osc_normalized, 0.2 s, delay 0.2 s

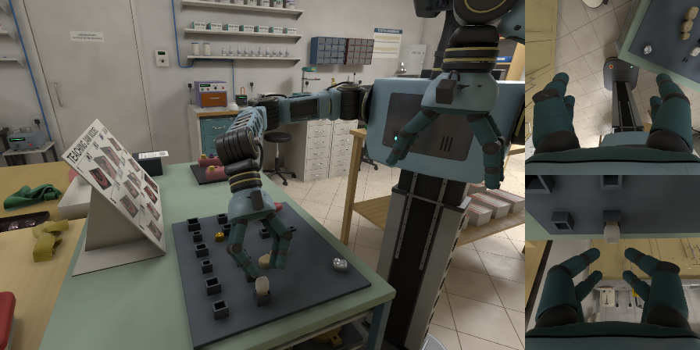R 603 -74 98, 22 56 -80, -93 37 0, 32, tips 19 -24 131, 19 24 131, -19 23 131, -19 -23 131. L 398 107 280, 0 0 -100, 0 -100 0, 112, tips 19 66 131, 19 -66 131, -19 -66 131, -19 66 131. Base. Camera 868 197 418, -64 -67 -37, -72 69 0

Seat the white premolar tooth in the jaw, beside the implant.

[0.000, 0.000, 0.000, 0.000, 0.000, 0.000, 0.43, 0.000, 0.000, 0.000, 0.000, 0.000, 0.000, 0.000, 0.000, 0.000, 0.000, 0.000, 0.000, 0.000, 0.000, 0.000, 0.000, 0.000, 0.000, -1.00, 0.000, 0.000, 0.000, 0.000, 0.000, 0.000, 0.000, 0.000, 0.000, 0.000, 0.000, 0.000, 0.000, 0.000, 0.000]
